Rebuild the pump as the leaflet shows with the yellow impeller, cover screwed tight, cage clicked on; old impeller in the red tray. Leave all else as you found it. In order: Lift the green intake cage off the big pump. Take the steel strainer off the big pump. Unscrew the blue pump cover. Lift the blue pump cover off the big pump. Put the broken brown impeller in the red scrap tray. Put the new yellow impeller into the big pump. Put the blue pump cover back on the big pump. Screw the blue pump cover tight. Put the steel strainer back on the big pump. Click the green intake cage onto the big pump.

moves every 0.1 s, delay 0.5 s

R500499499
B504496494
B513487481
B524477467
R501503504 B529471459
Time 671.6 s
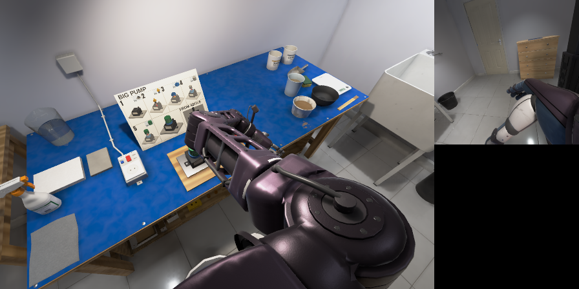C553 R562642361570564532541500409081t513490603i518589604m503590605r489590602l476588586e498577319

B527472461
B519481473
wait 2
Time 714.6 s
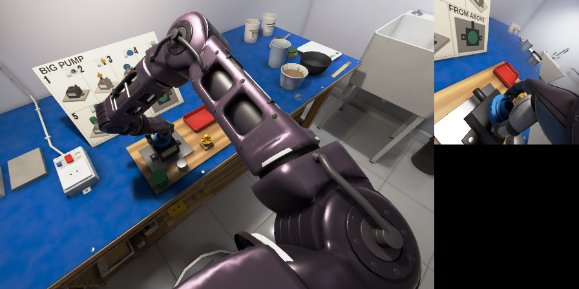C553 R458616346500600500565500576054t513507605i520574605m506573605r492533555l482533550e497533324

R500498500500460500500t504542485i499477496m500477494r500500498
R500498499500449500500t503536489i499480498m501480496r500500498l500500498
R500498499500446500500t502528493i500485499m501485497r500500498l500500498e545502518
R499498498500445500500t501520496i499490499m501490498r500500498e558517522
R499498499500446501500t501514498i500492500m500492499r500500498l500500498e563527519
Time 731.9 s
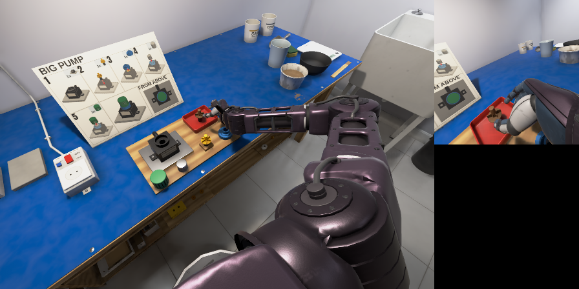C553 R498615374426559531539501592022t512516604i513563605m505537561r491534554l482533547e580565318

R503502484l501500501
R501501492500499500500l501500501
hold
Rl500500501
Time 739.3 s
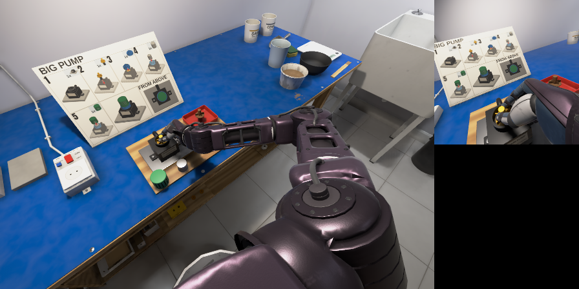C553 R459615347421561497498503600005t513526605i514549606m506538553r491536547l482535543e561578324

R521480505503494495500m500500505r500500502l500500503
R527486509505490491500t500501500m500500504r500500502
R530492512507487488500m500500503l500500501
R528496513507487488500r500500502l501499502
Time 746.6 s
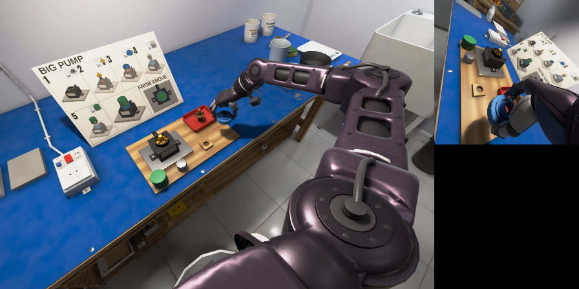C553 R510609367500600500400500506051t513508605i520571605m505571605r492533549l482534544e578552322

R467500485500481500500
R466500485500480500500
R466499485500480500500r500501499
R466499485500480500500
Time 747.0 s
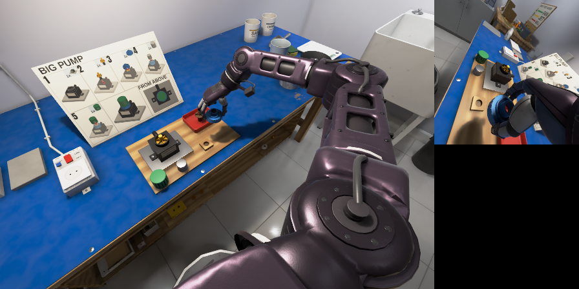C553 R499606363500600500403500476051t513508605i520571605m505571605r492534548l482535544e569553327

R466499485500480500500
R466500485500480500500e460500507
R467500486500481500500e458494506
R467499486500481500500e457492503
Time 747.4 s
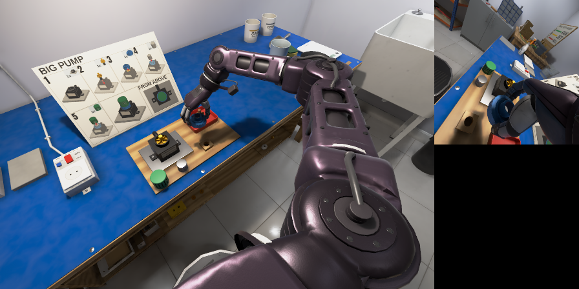C553 R485606357500600499414500450051t513508605i520571605m505571605r492535547l481536543e556554332

R468500485501481500500e456491501
R468502485501481500500e454492498
R475508489500485500500e462496495
R486516493500492500500e476503496
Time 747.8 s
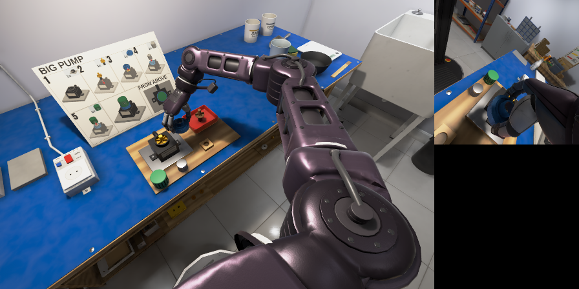C553 R471606352500600499432499427051t513508605i520571605m505571605r492536547l481536543e539553335

R496517497e490504498
R500511499
R500504499
hold
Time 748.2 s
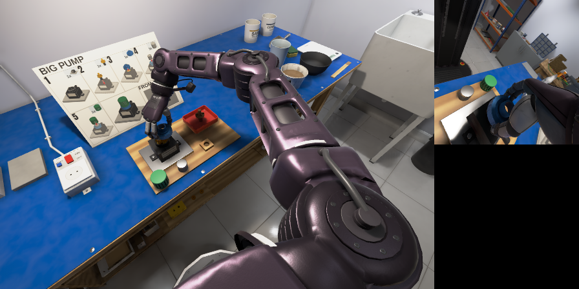C553 R459608346500600499453499412051t513508605i520571605m505571605r492536547l481536543e521551334

hold
hold
hold
R501500500
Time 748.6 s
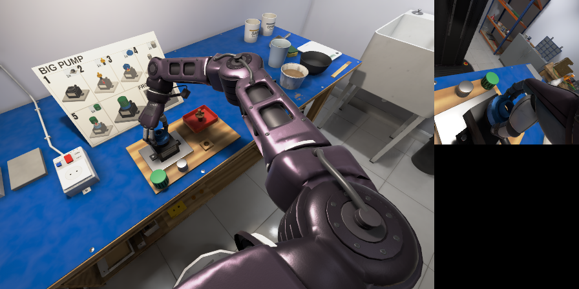C553 R458613346500600499455499411051t513508605i520571605m505571605r492536547l481536543e518552333

R501501500501500500500
R501503500
R500505499
R500506499
R500505499
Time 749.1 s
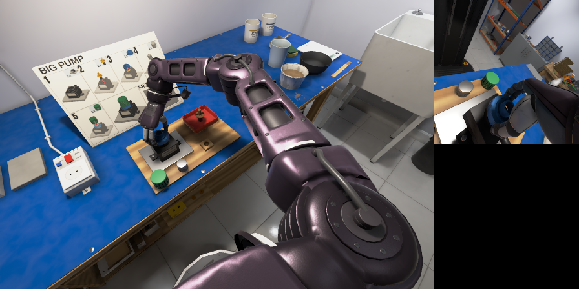C553 R458613346500600499455499411051t513508605i520571605m505571605r492536547l481536543e518552333

R500503499
hold
hold
R500501499500520500500
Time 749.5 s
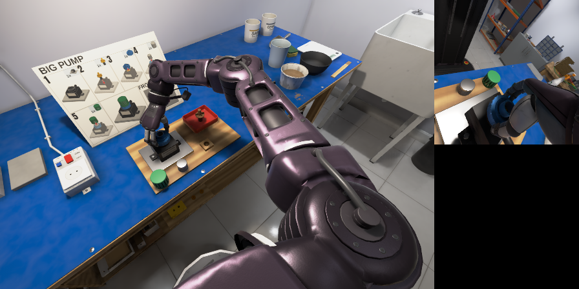C553 R458615346500600500455500411051t512508605i520571605m505571605r492536547l481536543e518553333

R500501499500541500500
R501501499500551500500e547484505
R501501499500552501500
R500501499500548501500
R500501499500543501500t503518498e509466499
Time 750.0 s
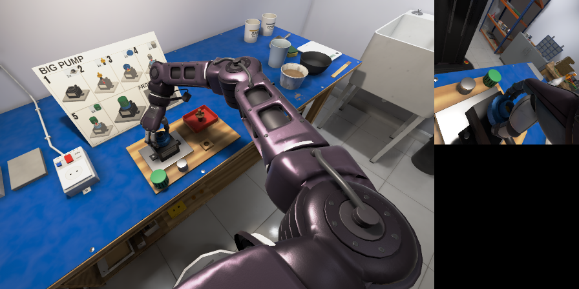C553 R458616347500600500446500416050t512508605i520571605m505570605r492536547l481536543e521554334

R500501499500536501500
R500501499500525500500
R500501499499517500500e480469494
R501501498499514500500e487480495
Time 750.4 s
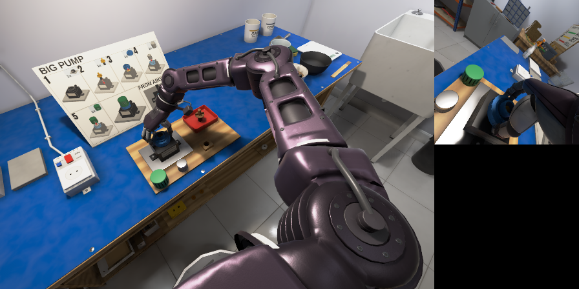C553 R458616347501600501404501472050t512508605i520571605m505571605r492536547l481536543e536546336

R501501497499513500500e500496499
R501501498500514500500
R501501499501514500500
R501501499501514500500
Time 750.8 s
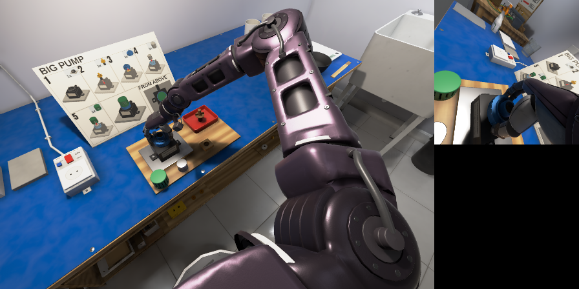C553 R458616347500600501400500509051t513508605i520571605m505571605r492536547l481536543e531530334

R500501498500523499500
R500501498500539499500
R500501499500549500500
R500501499501552501500
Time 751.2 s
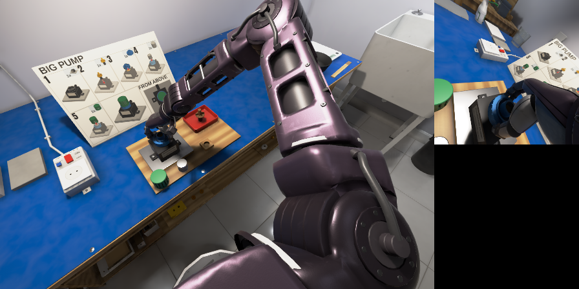C553 R458616346500600500404500528050t512508605i520571605m505571605r492536547l481536543e534532334

R500501498501553500500e468509499
R500501498500553500500e455494495
R500501498500553500500e447480490
R500501498500552499500e443476484
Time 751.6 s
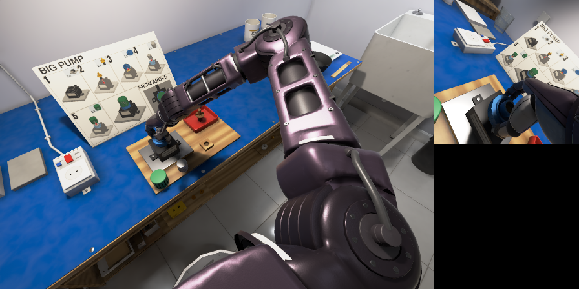C553 R458616346501600500424501564050t512508605i520571605m505571605r492536547l481536543e534541335

R501501498500553498500e443479479
R501501499500553499500e448486477
R500500499501540499500e465495483
R500500498500519499500
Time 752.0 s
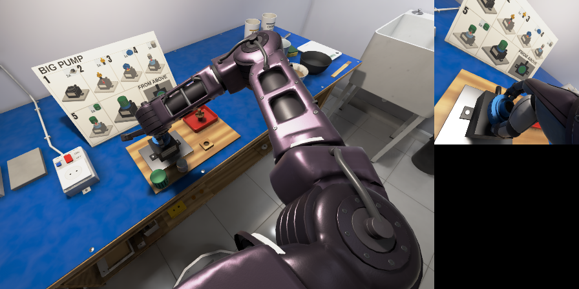C553 R458616346499600499488501599051t513508605i520571605m505571605r492536547l481536543e518539333

R500501498500505500500
hold
hold
Rt500512499i499494500m500493499
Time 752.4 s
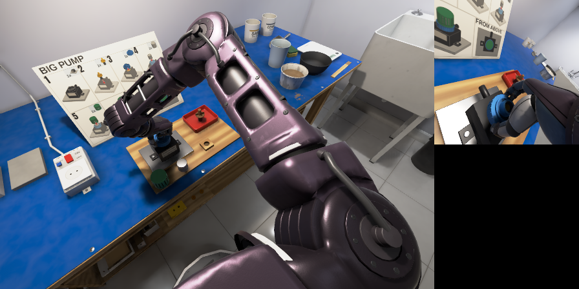C553 R458616347500600500562500579051t513508605i520571605m505570605r492536547l481536543e499533326

Rt500504500i500498500m500498500
Rt500499500i500501500m500501500
Rt500497500i500504500m500503500
Rt500495500i500506500m500505500
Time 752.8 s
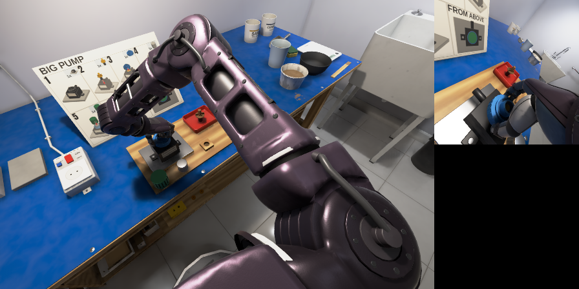C553 R458617347499600500565500576051t514508605i520571605m505570605r492536547l481536543e498534325

Rt499493500i500507500m500508500r500498502l500500502
Rt499495500i500504500m500506500r500498505l500499503
Rm500503500r500499504l501498505
R500499499500495500500i499500500r500500503l500499503
R500499499500477500500r500501504l501498503
R500499499500459500500l501499503e519484506
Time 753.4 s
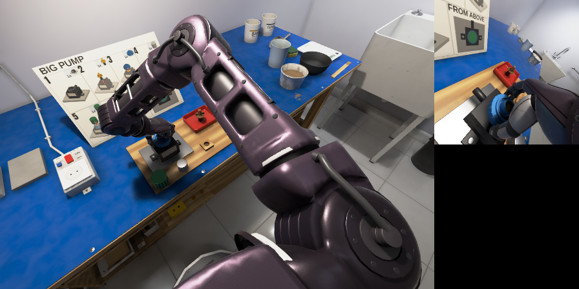C553 R458617346500600500565500576062t513502605i521577605m505576605r492535547l481536543e498534325

R501498498500450500500
R501499498500448500500r500500501e542500516
R500499498500448500500r500499501e558519522
R500499499500448500500e564531520
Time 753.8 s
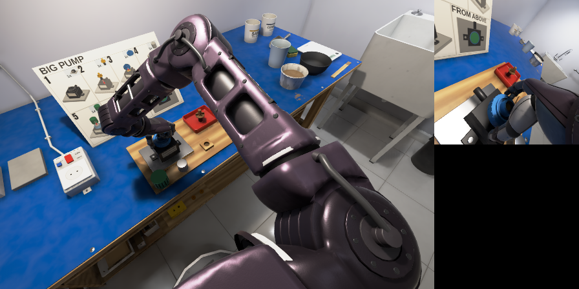C553 R458617347500600500554500584067t513499605i520579605m505579605r492534552l482534547e500533326

R500499500500449501500e560529513
R500499500500449501500e550521506
R500500500500448501500
R500500500500450501500
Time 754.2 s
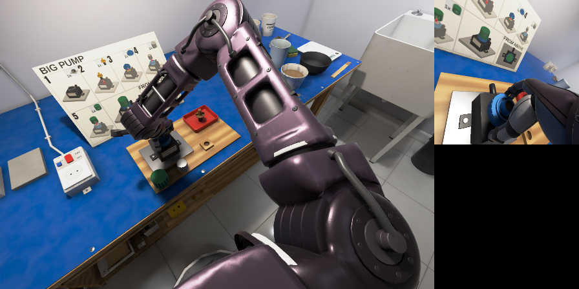C553 R458617346501600499484501599067t513499605i520579605m505579605r492534555l483533550e516532332

R500499500500462501500
R499498500500474501500
R499498500500480500500e490487498
R499498501501482500500
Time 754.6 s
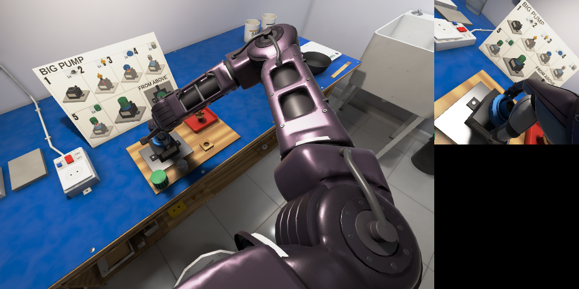C553 R458617346501600499421501561067t513499605i520579605m505579605r492534555l483533550e535540335

R499499500501480500500e513525503
R500500499500473500500e522549504
R502500500499466500500
R502499500500460500500
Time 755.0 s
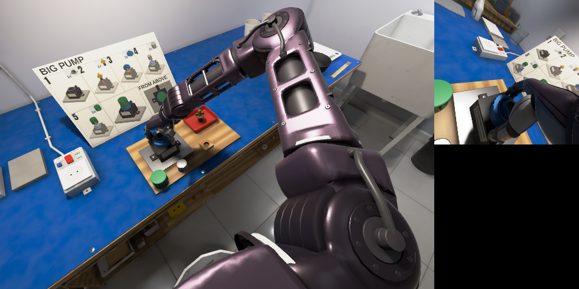C553 R458617346501600500402501520067t513499605i520579605m505579605r492534555l483533550e533533334

R499499498500454501500
R498500498500450501500
R499500498500448500500e453511496
R500499498501453500500
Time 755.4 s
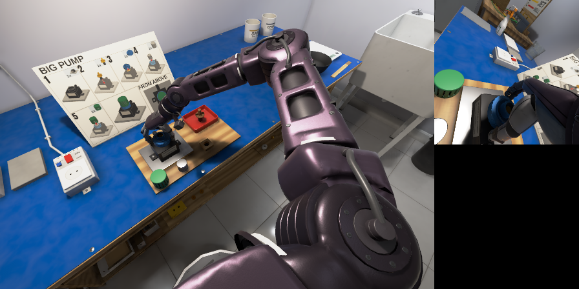C553 R458616347501600500403501477067t513499605i520579605m505579605r492534555l483533550e538547335

R500498499501473500500e470497496
hold
hold
R500500499
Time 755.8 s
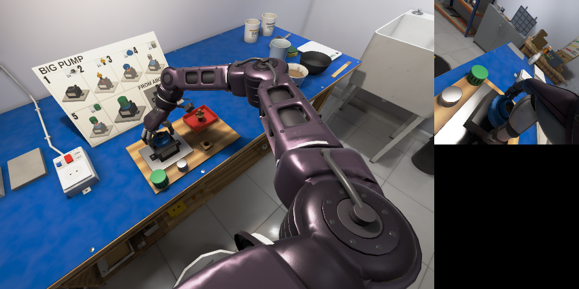C553 R458616346500600499435499424067t513499605i520579605m505579605r492534555l483533550e526556334

Rt500502500i500497500m500497500
Rt500511500i500489500m500489500
Rt500508501i500495501m500496500
Rt500500499i500498500
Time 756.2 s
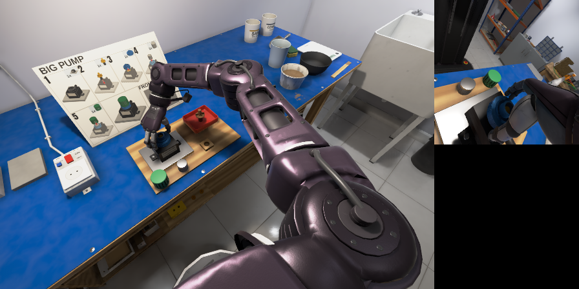C553 R458616346499600499455499411067t513499605i520579605m505579605r492534555l483533550e519555333

Rt500504500i500497500m500497500
Rt501523497i499487499m500487498r500500498l500500499
Rt503541490i499479497m499479495l500500498
Rt504546485i498476495m499477493r500500497
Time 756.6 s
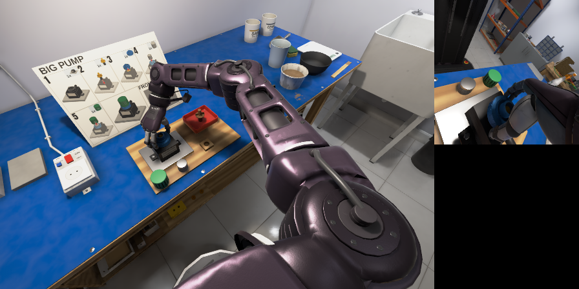C553 R458616346500600500455500411054t513506605i520571605m505572605r492534555l483533550e519555333

Rl500500498
R500500499500514500500i498475495m500477493r500500498l500500498
R500500499500535500500t503539489i499479496m500480495r500500498
R500500499500548500500t501530493i499483497m500484496r500500498l501500498
R500500500500552500500t500521497i499488499m500488498r500500498e542482503
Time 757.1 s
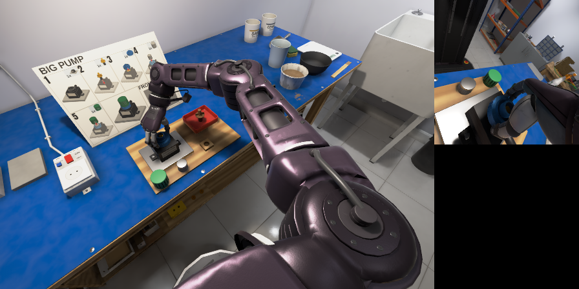C553 R458616346500600500455500411049t513508605i520569605m505570605r492534553l482533548e518555333

R500500500500548500500t501515498i498491499m500491499r500500498l500501498
R500500499500541501500t500511499i499493499m500493499r500500498l500500498
R500500499500537501500t500507500i499495500m499494500l500500498
R501500500500532500500t501510499i499494499m499494499r499501499l500501499e491461498
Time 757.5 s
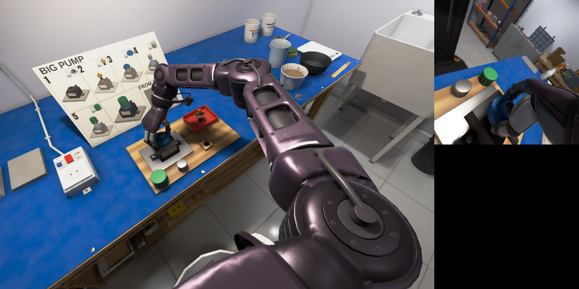C553 R458617346500600500429500430049t513508605i521569605m505570605r492534551l482533547e530554335

R501500499500526500500t501518498i498490499m499490498e486466497
R501500498500522500500t502531494i498483498m500484496r499502500e495484498
R501500498499521500500t503541488i498477496m500478494e506508501
R501500499500524499500t504539489i498478496m500479494r500501499e515522502
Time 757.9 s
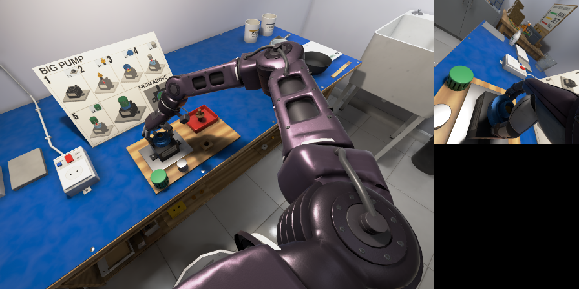C553 R458617346500600500401500487051t512507605i520570605m506571605r492534549l482533544e538543336

R501500499500534499500t504537490i498479496r500501499
R501500500500546500500t504532493i498482497m499482496l500501499
R501500500500553500500t504525495i498485498m499485497r500501499
R501500499501553500500t503518498i498489499m499489498e471510501
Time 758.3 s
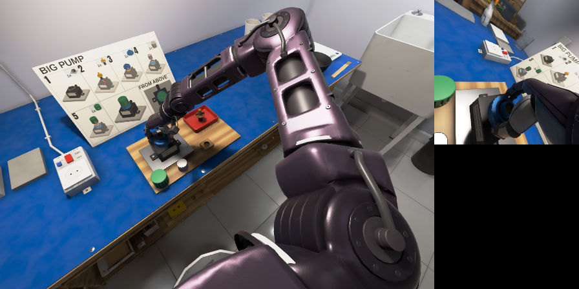C553 R458617346500600500403500524050t512508604i520570605m505570605r491535548l482534544e536536335

R501500498500553499500t501513499i498491500m500491499
R501500498500553499500t500509499i499493499m500493499
R501501498500553499500t499509499m500494499
R501500498500553499500t500514499i499491499m500491499e434458482
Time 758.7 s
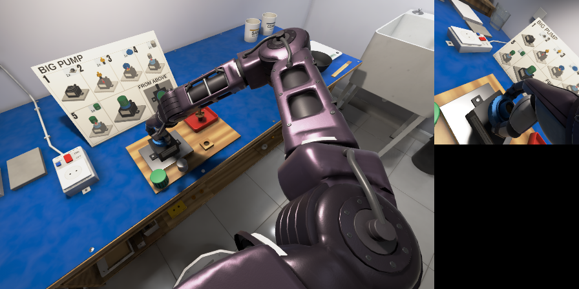C553 R458616346500600499435500576049t513508605i521569605m506570605r491536547l482535543e535545335

R501499498500553498500t501525496i498485498m500486497r500499501l500499501e437462476
R501499498500549499500t502536491i498480497m499481495e450479476
R501499497500532499500
R500499497500513499500r500501499
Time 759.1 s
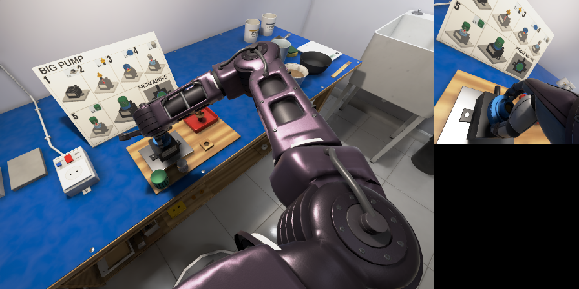C553 R458617346499600499495501600051t514507605i520570605m506571605r492536547l482536543e518545334

Rt501532493i498482498m500483497l500501499
Rt500527495i498485498m500486497
Rt499521497i498488499m500489498
Rt499511499i499494499m500494499
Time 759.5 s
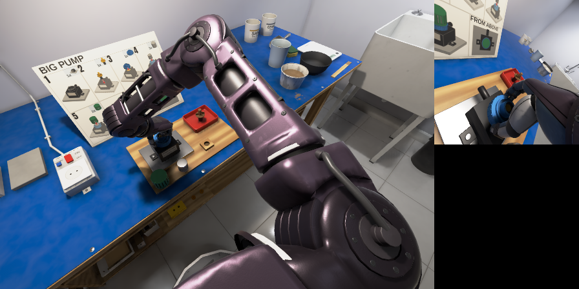C553 R458617347499600501561500579049t514508604i520569605m505570605r492535548l482535543e499534325

Rt500501500i501500500m500499500l500499501
Rt500498500i500502500m500502500
Rt500496500i500504500m500504500
Rt500490500i499510500m500510500r500499502l500500501
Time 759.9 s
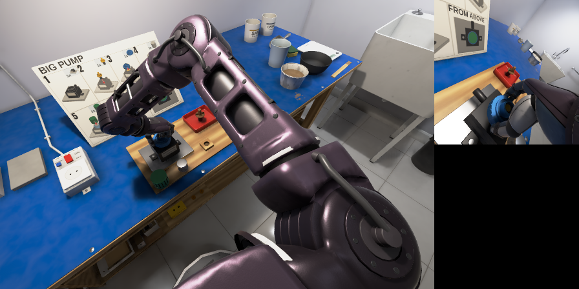C553 R458617347500600501565499576051t514507605i520570605m505570605r492536547l481536543e498534325

Rt499492500i499510500m500510500l500500503
Rt499496500i500505500m500504500r500498506l501499504
Rt499501500i500499500r500499503l501499503
hold
Rr500500502l500500501
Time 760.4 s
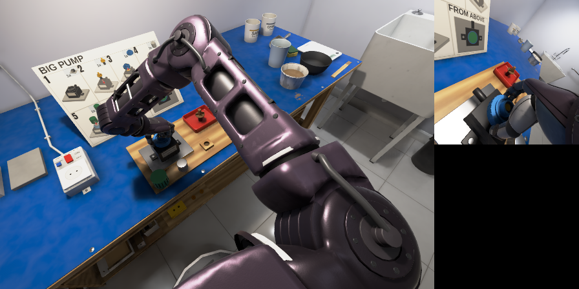C553 R458617346500600500565500576065t514500605i520577606m505577606r492536548l481535544e498534325

R500499499500489500500t500501500l500500501e504493501
R500499499500468500500
R501499499500451500500r500500502l500500501
R501500498500445500500e540493515
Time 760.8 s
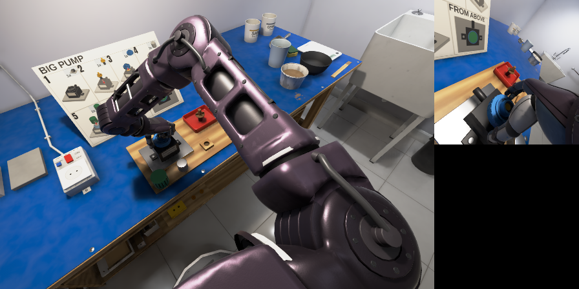C553 R458617346500600500565500576068t513499605i520579605m505579606r492535551l482534547e498534325

R500500498499445500500e553510520
R499499498499446500500r500499501l501499502e564526521
R500499499500445501500e566531516
R501499500501445501500l501500501e556522508
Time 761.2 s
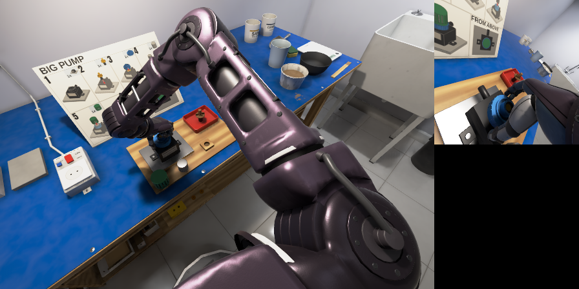C553 R458617347500600500521500598067t513500605i520579605m505579606r492534554l481534548e503530327

R501499500501447501500
R500499499500451501500
R499500499499455501500
R499499500499466501500e487475496
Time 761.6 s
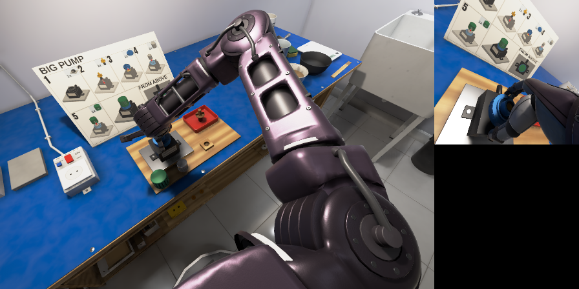C553 R458618346501600499445501583067t513500605i520579605m505579606r492534555l482533550e526538335

R498497502501476501500l500499500e489485497
R498498502501482501500
R499499500500482500500
R501499499500481500500
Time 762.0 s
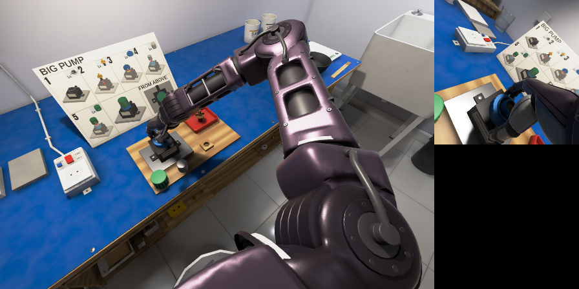C553 R458618345501600499406502535067t513500605i520578605m505579606r492533555l482533550e535536335

R501499500500477500500
R500500500501467500500
R500500499500458500500
R500500498500451500500
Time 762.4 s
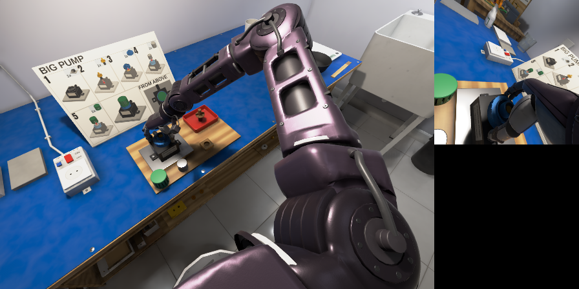C553 R458617346501600500400501505067t513500605i520578605m505579606r492533555l482532550e535537335

R499500498500449500500
R499499498500465501500
R499499498500486500500
hold
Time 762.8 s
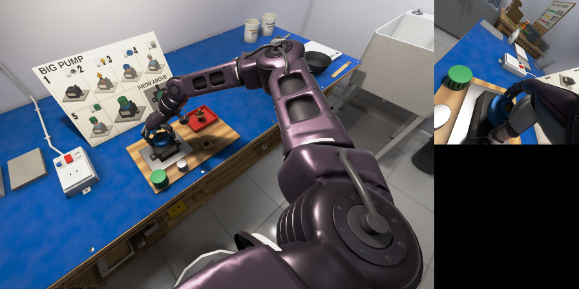C553 R458617347501600500412501453067t513500605i520578605m505579606r492533555l482532550e536550335

hold
hold
Rt500510500i500490500m500490500
Rt500504500i500498500m500498499
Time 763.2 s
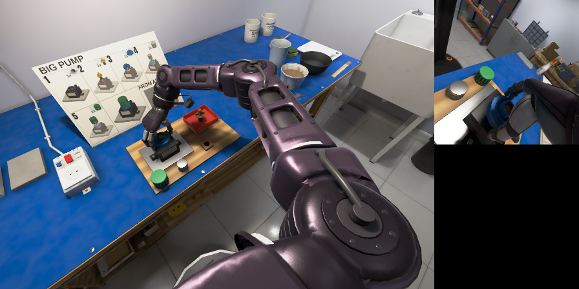C553 R458617346499600499437499422067t513500605i520578605m505579606r492533555l482532550e525556334

Rt500519499i499491500m500491499r500501498l500501499
Rt499498500i500496500m500495500r500501500l500501500
R500499499i500496500
Rt500510500i500496500m500495500r500500501
Rt502531495i499488499m500487497r500500498l500500498
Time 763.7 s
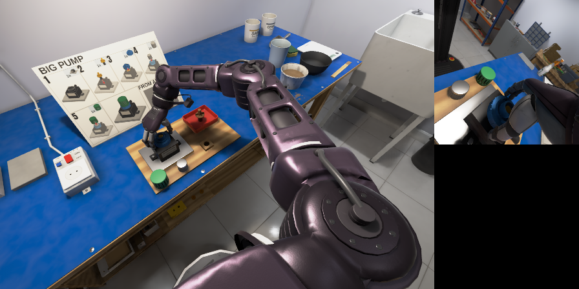C553 R458617346500600500437500422058t513504605i520574606m505575606r492533555l482532550e525556334

Rt504547485i498479496m499479493
R500500499500509500500t504547483i498477495m499477492l501500498e509495501
R500500499501530500500i498475495m499475492r500500498l501500498
R500499499501546500500t503543485i499477495m500477493r500500498
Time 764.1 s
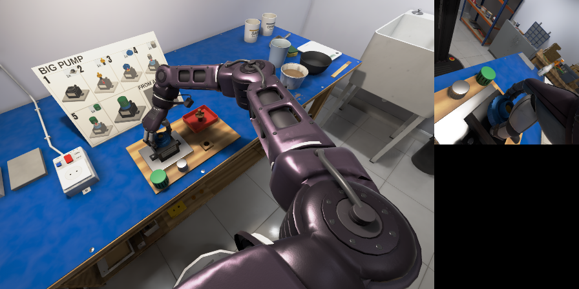C553 R458617346500600500437500422054t513504605i520571606m505571606r492534555l482533550e525556334

R500500499500550500500t501536489i499482497m500482495r500500498l500500498e531480502
R500500500500546500500t500527494i499487498m500486497r500500498l500500498
R500499499500537501500t500518497i499492499m500491498r500500498
R500499499500528501500t500509500i499496500m500495500r500500498l500500498e494468499
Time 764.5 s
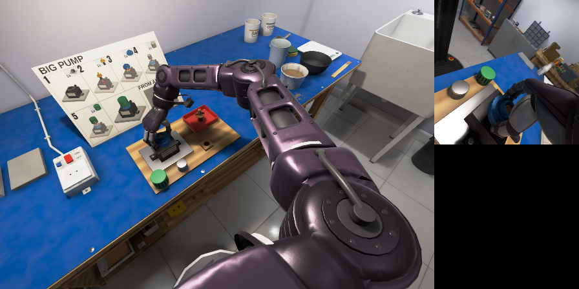C553 R458617346501600500424501435049t514509605i520570605m505570605r492534553l482533548e530554335

R500500499500524500500t500501500i499500500m500499500r500500498e488469498
R500500499500523499500r499501499l500501500e494481498
R500500497499526499500t500506500i499497500m500495500r499501502l500500502e505508501
R500501498499536500500t501518498i499490499m500488498e515529502
